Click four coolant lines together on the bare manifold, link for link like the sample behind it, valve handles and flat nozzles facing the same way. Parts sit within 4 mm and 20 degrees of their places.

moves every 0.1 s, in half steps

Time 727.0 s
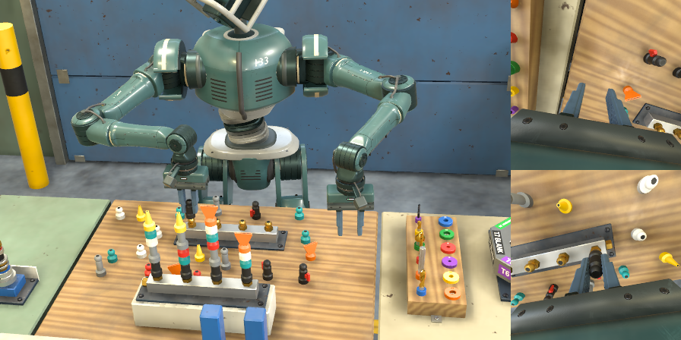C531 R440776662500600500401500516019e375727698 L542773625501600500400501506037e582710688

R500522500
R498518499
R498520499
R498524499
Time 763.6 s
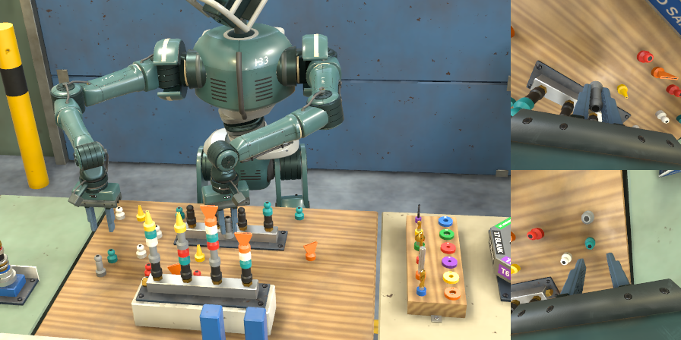C531 R386773642500600500401500516036e359713712 L467773638500600499403500474018e532711673

L530436584502444501500e569444505
L532446588503446499500
L530462580503454499500
L525476561503464499500
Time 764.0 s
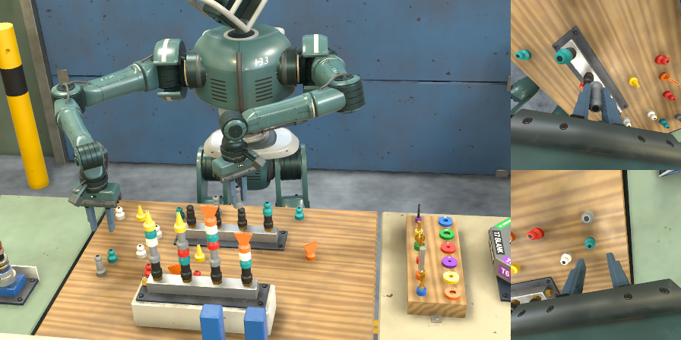C531 R386773642500600500401500516036e359713712 L474763654500600499418499442018e546701675

L512490535503480499500
hold
hold
L500500500500500500500
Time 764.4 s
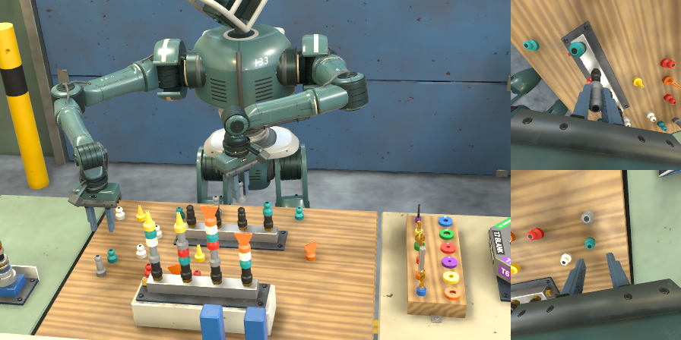C531 R386773642500600500401500516036e359713712 L475762657500600500422500438018e548700676

hold
hold
L498518499500500500490
L498534499
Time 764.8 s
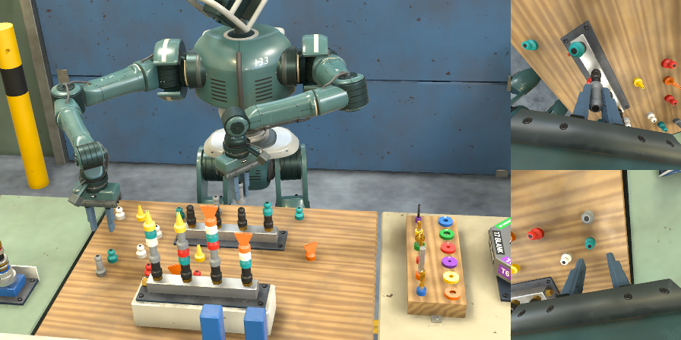C531 R386773642500600500401500516036e359713712 L475765657500600500422500438018e548701675

L500540500
L500534500
L500528500
L500522500
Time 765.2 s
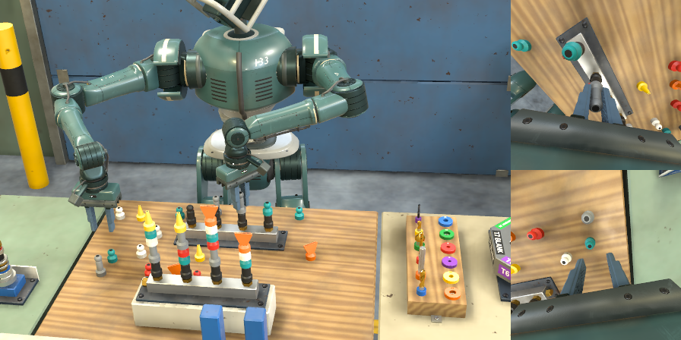C531 R386773642500600500401500516036e359713712 L475771657500600500422500438018e547704675

L500520500
L502526501500500500500
L502530501
L502534501
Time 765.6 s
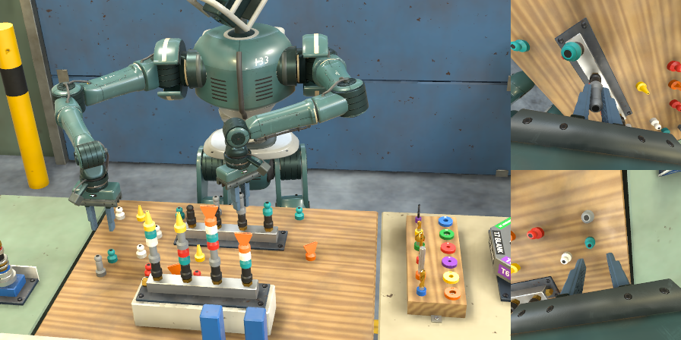C531 R386772643500600500401500516036e359713712 L475771657500600499422499437018e548705675

L502536501
L500532500
L501516503
L501500503
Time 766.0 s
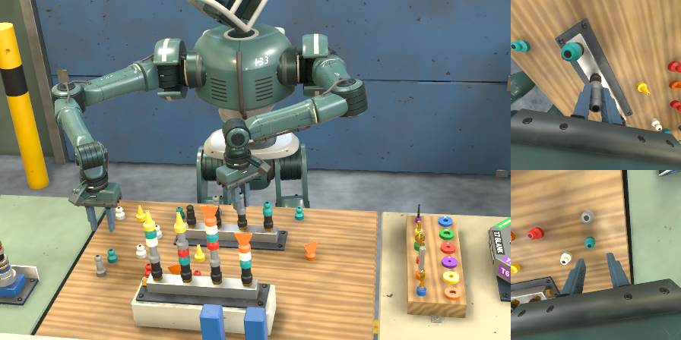C531 R386773642500600500401500516036e359713712 L475771657500600499422500437018e547705675

L501496503
hold
hold
hold
L500500500500500500500
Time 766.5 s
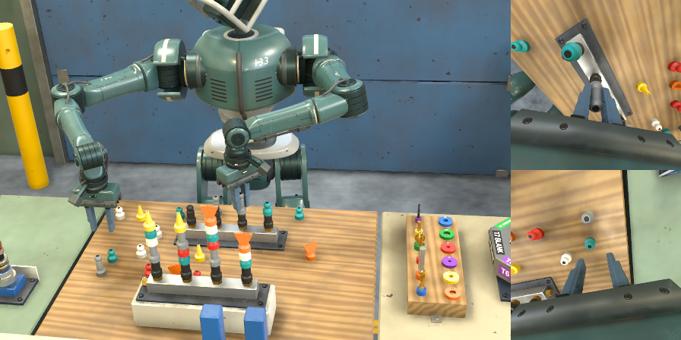C531 R386773642500600500401500516036e359713712 L475771657500600499422500437018e548705675

hold
hold
hold
L500500500500500500518
hold
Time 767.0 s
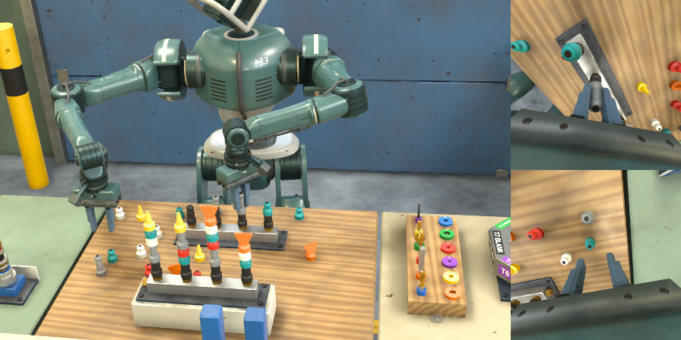C531 R386773642500600500401500516036e359713712 L475771657500600499422500437023e548705675

hold
hold
L500498500
L500470500502500501500
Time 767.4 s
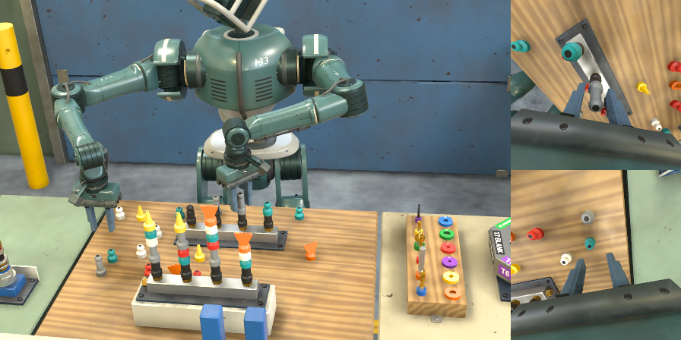C531 R386773642500600500401500516036e359713712 L475771657500600499422500438036e548705675

L500434500
L502398501
L506378501
L516368500
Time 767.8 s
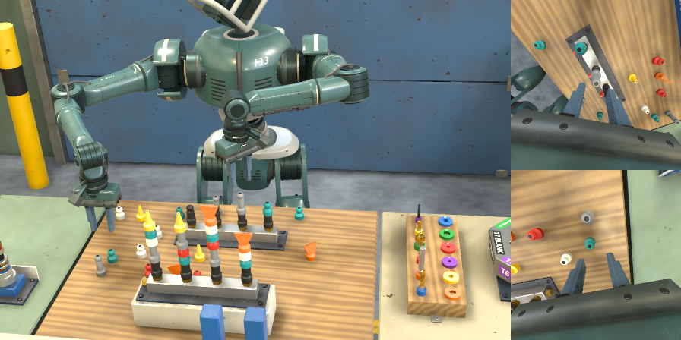C531 R386773642500600500401500516036e359713712 L476749657500600500422500437036e549696677

L531374502
L562404513
L593444523e582476534
L605506535e600504535
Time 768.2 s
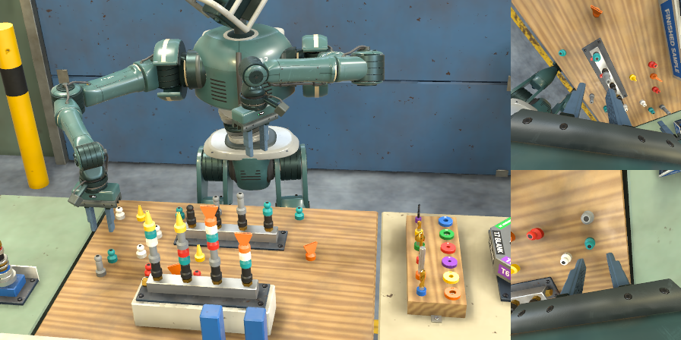C531 R386773642500600500401500516036e359713712 L490732660499600499422499437036e559687682

L597558544e600528535
L578596549
L563608550
L553616549
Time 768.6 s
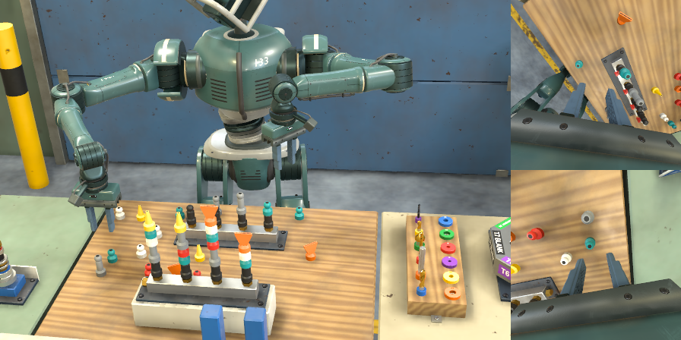C531 R386773642500600500401500516036e359713712 L506751670499600500422499437036e578696688

L545620547
L533622542
L524626539e522554510
L516614528e511544504
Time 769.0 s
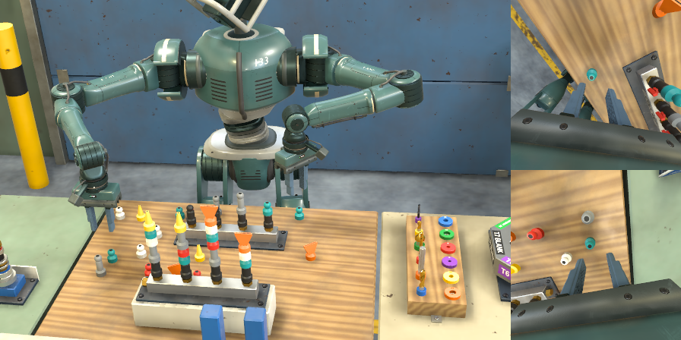C531 R386773642500600500401500516036e359713712 L513777679500600500422500438036e586708692

L511594518
L505558507
hold
L498502499
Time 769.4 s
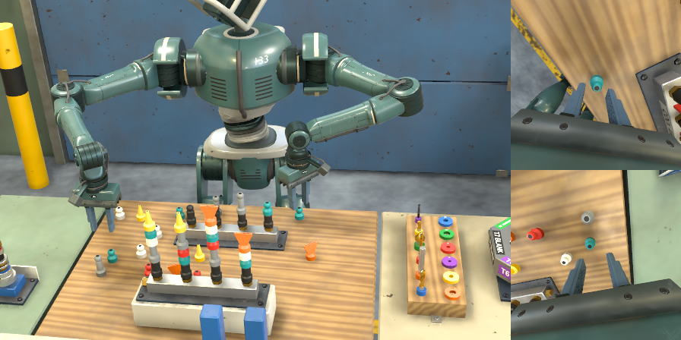C531 R386773642500600500401500516036e359712712 L514787680500600500422500438036e586714692

hold
hold
L501512498
L503528495
L503532495
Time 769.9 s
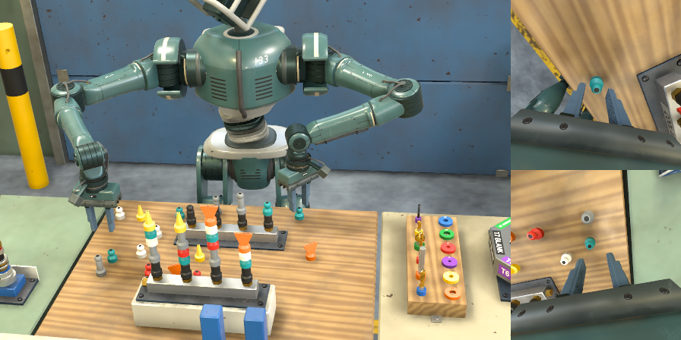C531 R386773642500600500401500516036e359712712 L514790680500600500422500437036e586715692

L501526498
L500514500
hold
L500500500
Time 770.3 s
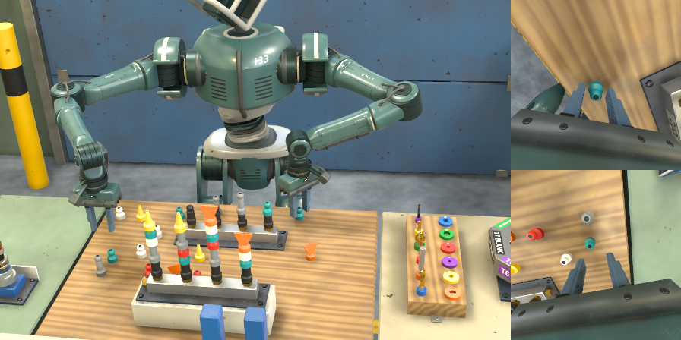C531 R386773642500600500401500516036e359712712 L514794680500600500422500438036e586717692

L500500500500500500479
hold
hold
hold
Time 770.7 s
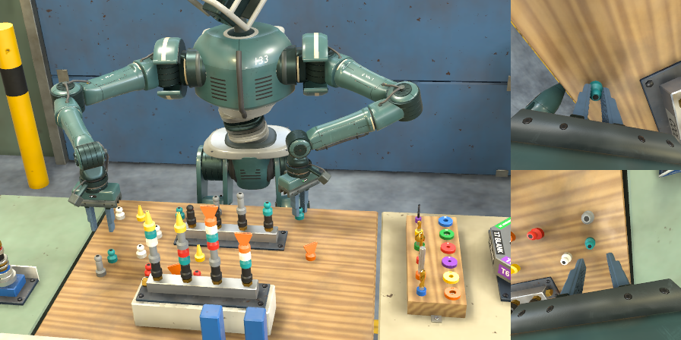C531 R386773642500600500401500516036e359712712 L514794680500600500422500438018e586717692

hold
L493480500
L485456503
L462436501
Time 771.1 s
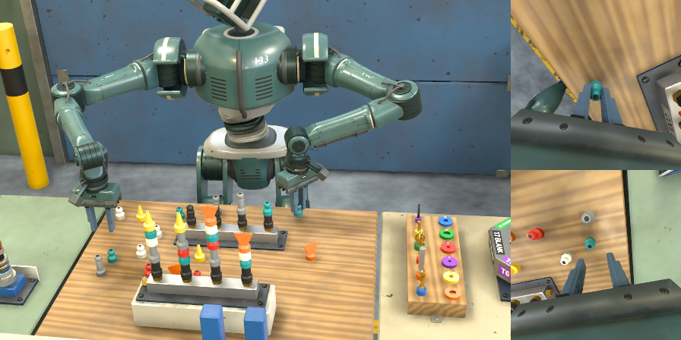C531 R386773642500600500401500516036e359712712 L513789680500600500422500438018e585715691

L437428501
L415430495
L405438489e412464449
L401448480
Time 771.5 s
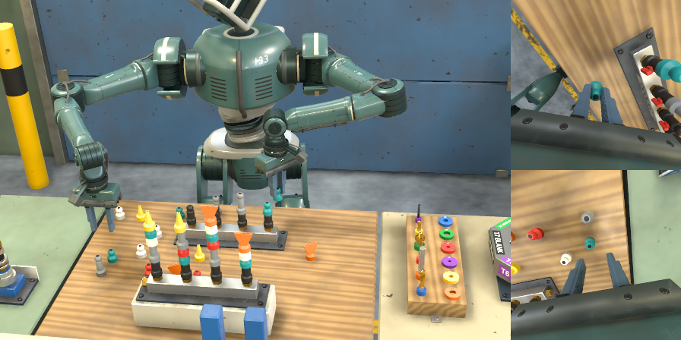C531 R386773642500600500401500516036e359712712 L497775679500600500422500438018e572709682

L398454473
L400462465500500500500
L402464457
L403470449
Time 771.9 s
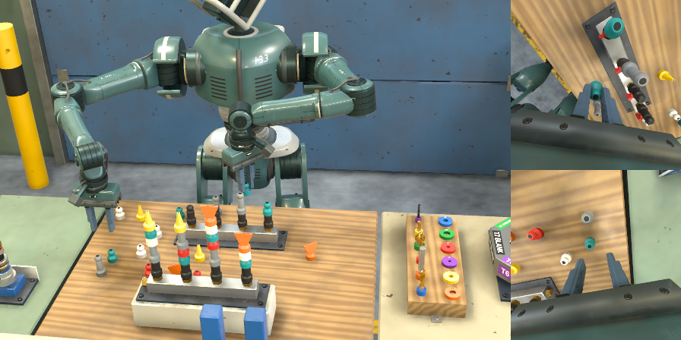C531 R386773642500600500401500516036e359712712 L476766672501600500422501437018e551705675

L407474444
L423482446
L442490453
L469496470
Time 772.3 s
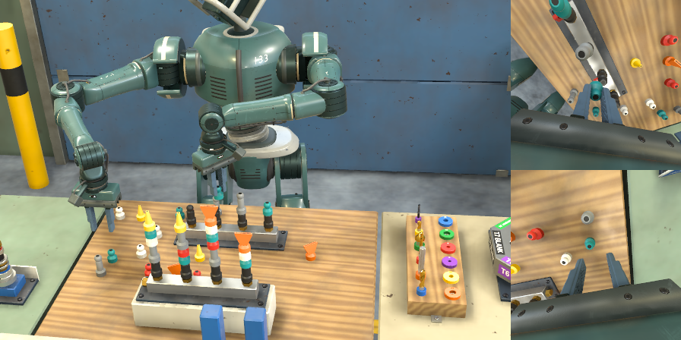C531 R386773642500600500401500516036e359712712 L459762662501600501422501438018e533704674

L489498487
hold
hold
Re500508500 L501520498500500500490
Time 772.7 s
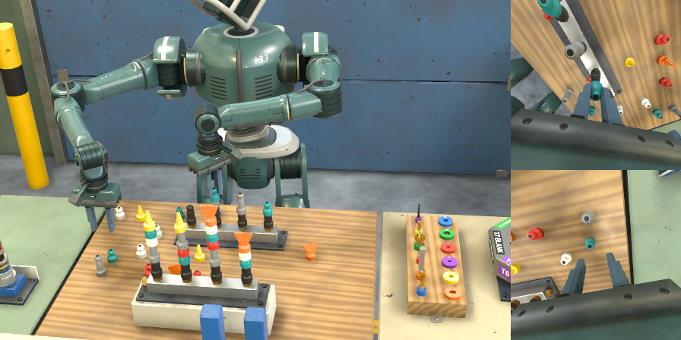C531 R386773642500600500401500516036e359712712 L458762660500600500422500438018e532704674

L501536498
L503540499
L502532501
L502528501
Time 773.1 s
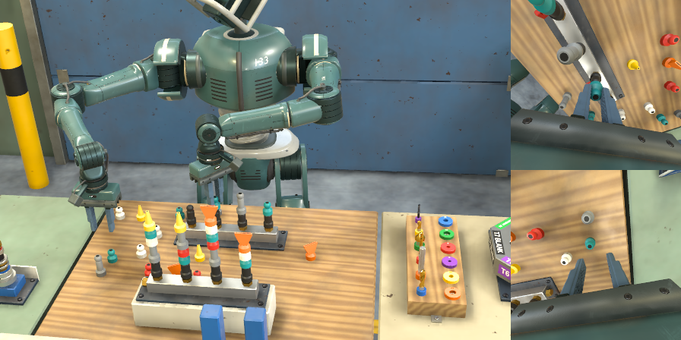C531 R386773642500600500401500516036e359713712 L458769660500600500422500438018e532708674

L500524500
L500520500
L500526500
L500532500
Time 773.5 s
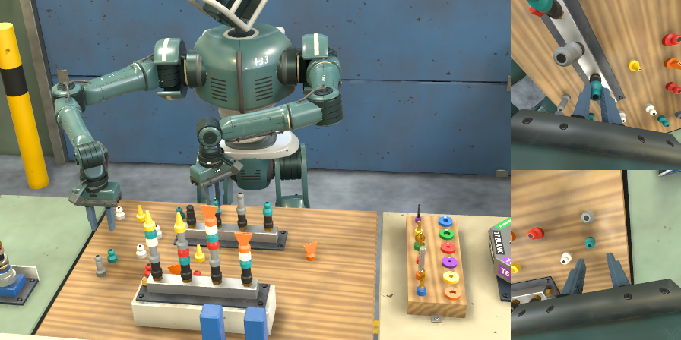C531 R386772643500600500401500516036e359713712 L458771660500600499422499438018e532709674

L500536500
L503536499
L503534499
L502518501
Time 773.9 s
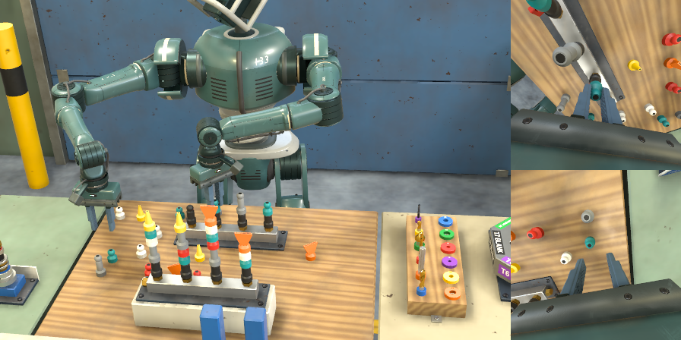C531 R386773643500600500401500516036e359713712 L458771660499600499422499438018e532710674

L502502501
L502498501
hold
hold
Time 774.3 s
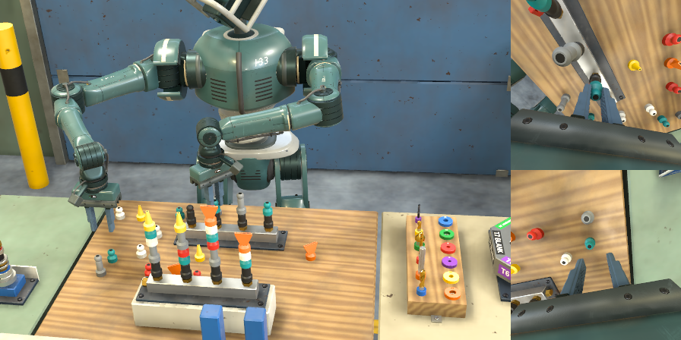C531 R386773642500600500401500516036e359713712 L458771660500600500422499438018e532710674

hold
L502498501501500498518
hold
hold
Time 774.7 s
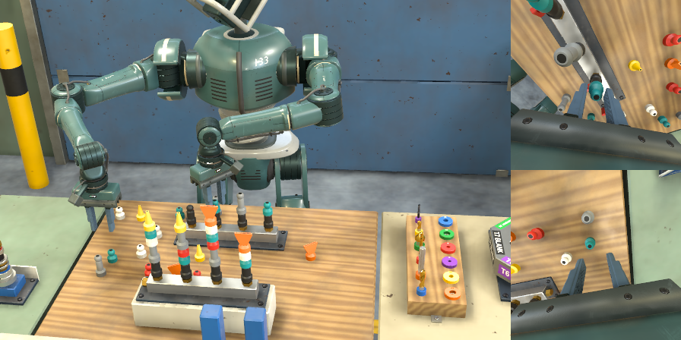C531 R386773642500600500401500516036e359713712 L458771660500600500422500438034e532709674

hold
L496500502
L483502518
L470504540
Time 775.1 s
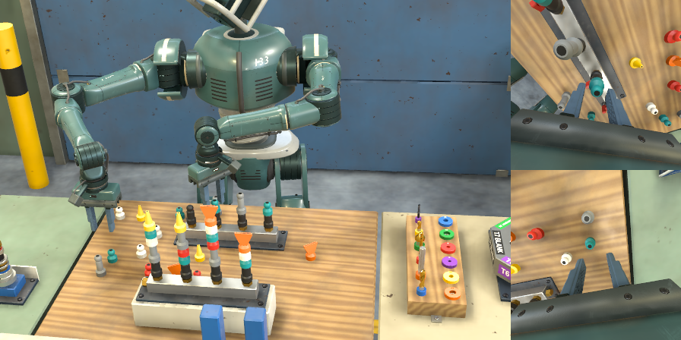C531 R386773642500600500401500516036e359713712 L456771663500600500422500437036e531709674

L465510570
L470516591
L491524599
L513530598
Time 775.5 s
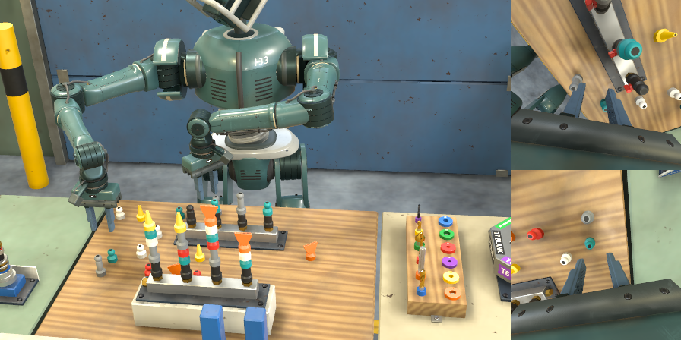C531 R386773642500600500401500516036e359713712 L452775681500600499422500438036e526710674

L524536574
L522538545
L513526521
hold
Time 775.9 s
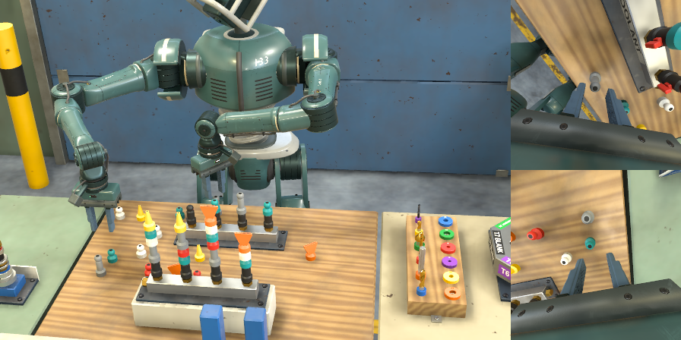C531 R386773642500600500401500516036e359713712 L456781690500600500422500438036e528713674

hold
hold
L503518499
L503538499
L502552501
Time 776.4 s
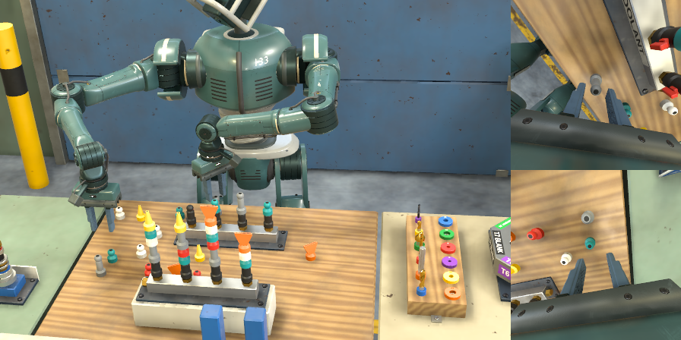C531 R386773642500600500401500516036e359713712 L456785690500600500422500438036e529715674

L500554500
L500544500
L500526500
L500510500
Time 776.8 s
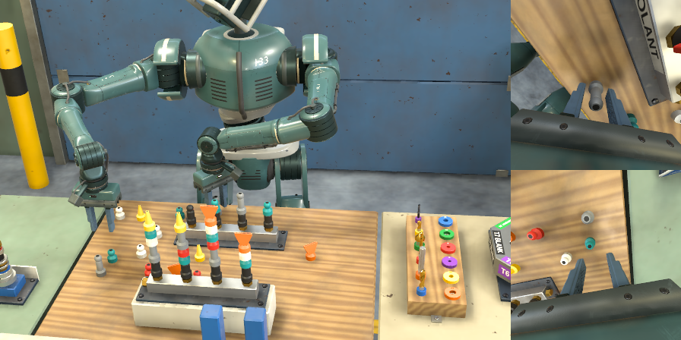C531 R386773642500600500401500516036e359713712 L456793690500600500422500438036e528720674

hold
hold
L500500500500500500480
hold
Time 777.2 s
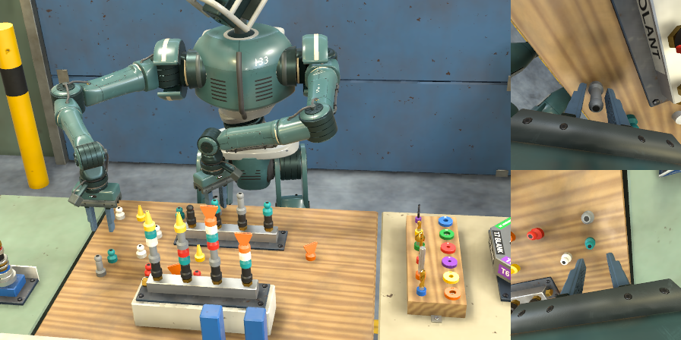C531 R386773642500600500401500516036e359713712 L456794690500600500422500438029e528720674

hold
hold
hold
hold
L499486497500500500496
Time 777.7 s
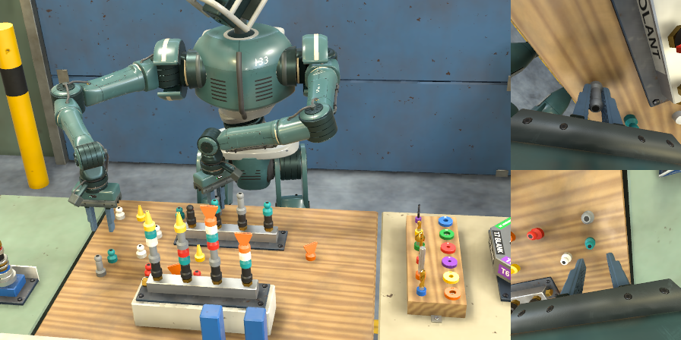C531 R386773642500600500401500516036e359713712 L456794690500600500422500438018e528720674

L499464495
L492438486
L483418469
L472412452
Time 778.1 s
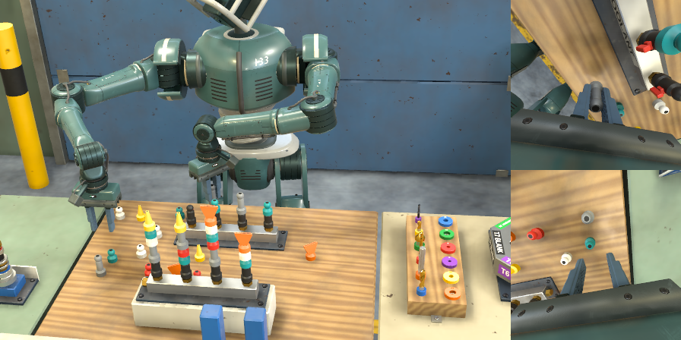C531 R386773642500600500401500516036e359713712 L453780685500600500422500438018e528714674

L465418441
L459430430
L454440423
L458454425
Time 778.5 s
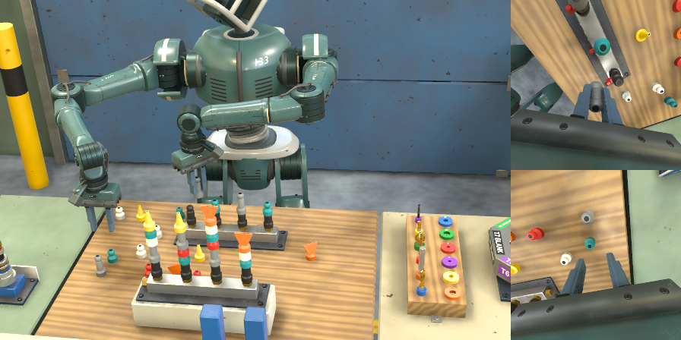C531 R386773642500600500401500516036e359713712 L445765670501600500422501438018e521707675

L465468436
L477484457
L489494480
hold
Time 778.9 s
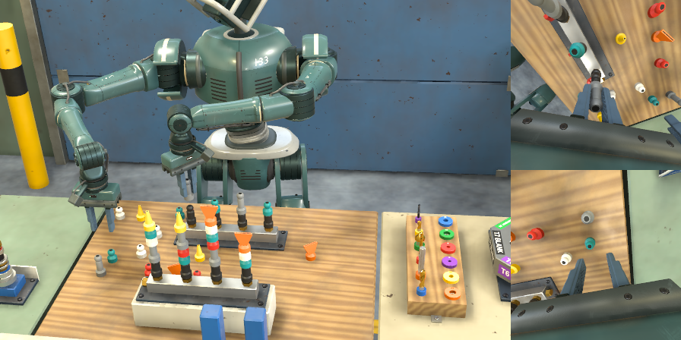C531 R386773642500600500401500516036e359713712 L440762663500600500422500438018e515706677

L500500500499500502500
hold
hold
L500518500500500500490
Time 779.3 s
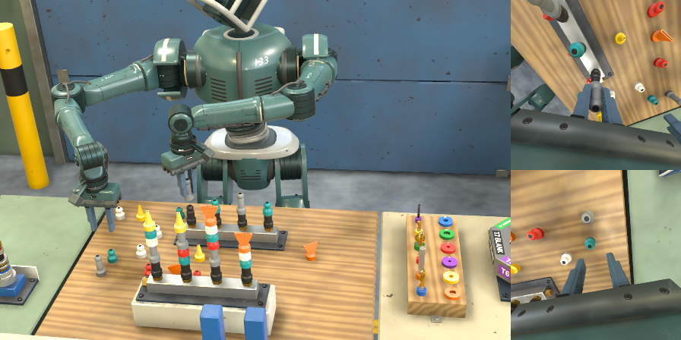C531 R386773642500600500401500516036e359713712 L440762663500600500422500438018e515706677

L500536500
L499540502
L499532502
L500528500
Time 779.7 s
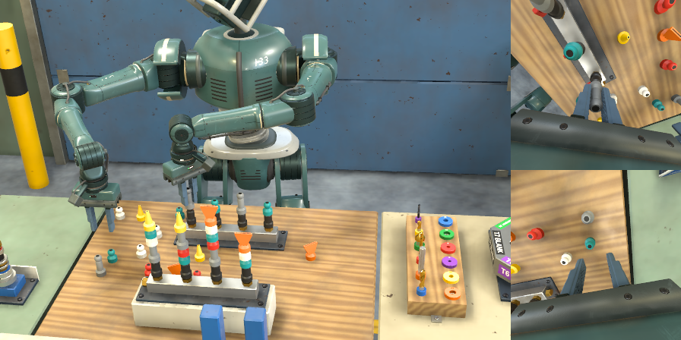C531 R386773642500600500401500516036e359713712 L440770663500600500422500438018e515710676

L501524498
L500520500
L500526500
L500530500
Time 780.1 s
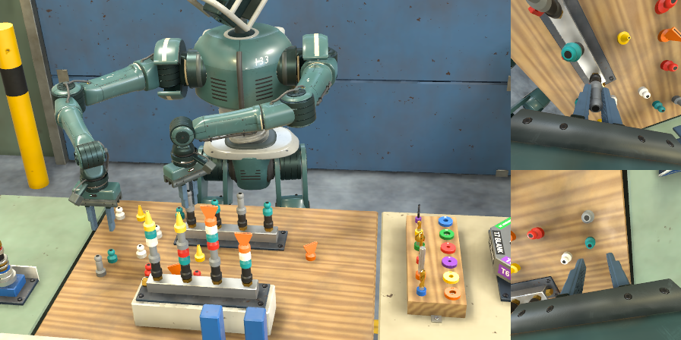C531 R386772643500600500401500516036e359713712 L440771663499600499422499438018e515711676

L500534500
L500534500
L499532502
L499516502
L499500502
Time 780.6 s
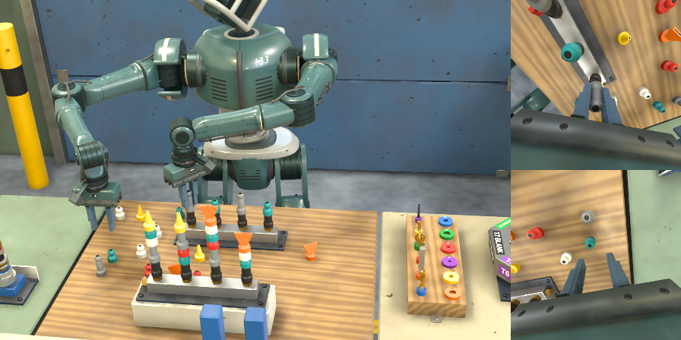C531 R386773643500600500401500516036e359713712 L440771663500600499422499438018e515711676

L500496500
hold
hold
hold
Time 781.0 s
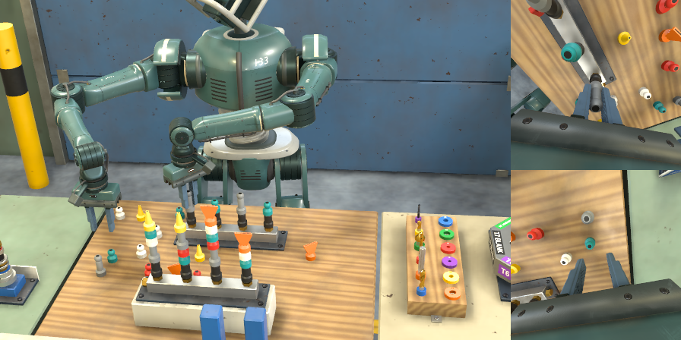C531 R386773642500600500401500516036e359713712 L440771663500600500422500438018e515711676

L500500500
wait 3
L500500500500500500518
hold
hold
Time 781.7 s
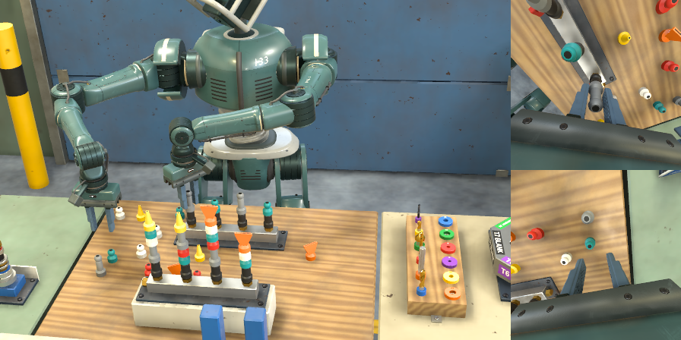C531 R386773642500600500401500516036e359713712 L440771663500600500422500438029e515711676

hold
L501500498
L514494480
L528486456
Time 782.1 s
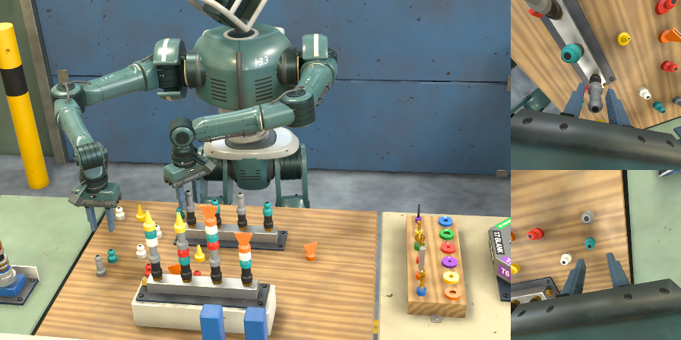C531 R386773642500600500401500516036e359713712 L441771662500600500422500438036e516710676

L552486426
R503500499500502500500 L572490407
R519502488500514500500 L587496400
R542506471500530500500 L595500403
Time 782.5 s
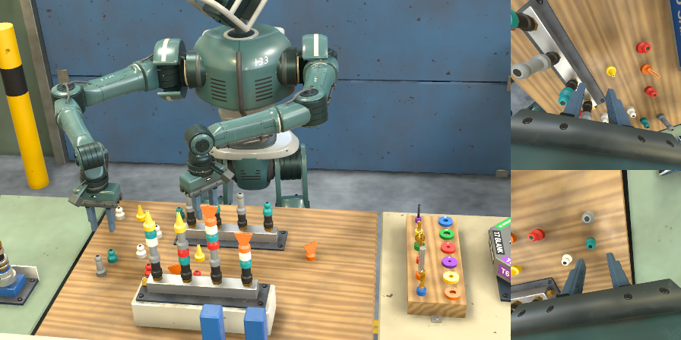C531 R387773642500600500402500520036e360713711 L455769644500600500422500438036e524710674

R570512455500550500500 L601502408
R589518443500564500500 L604504415
R596528438499572502500 L609504422
R595538439499574502500 L615506428
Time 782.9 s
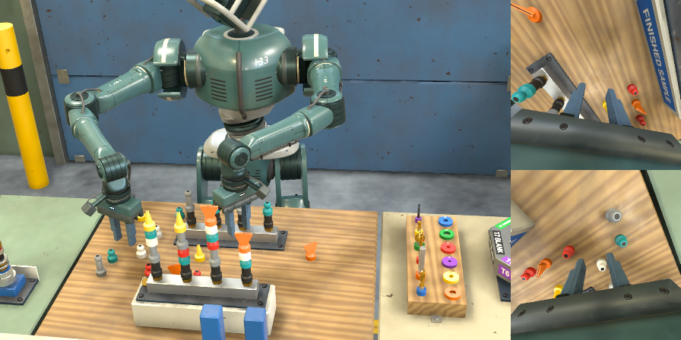C531 R404777630500600500419500559036e373715698 L477769626500600500422500438036e535711673

R574546452499564502500 L619506434
R547548470498550499500 L622506441
R521534487498530499500 L623506451
L626508457
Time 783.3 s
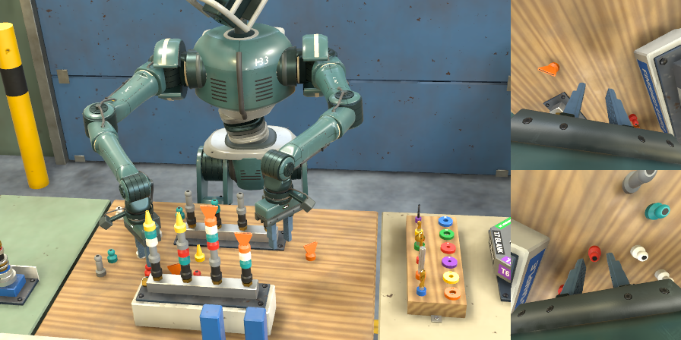C531 R415785623500600501446500584036e385720691 L502771613500600500422500438036e546712674

R501502498 L631510465
L632512472
L614514483
L587514493
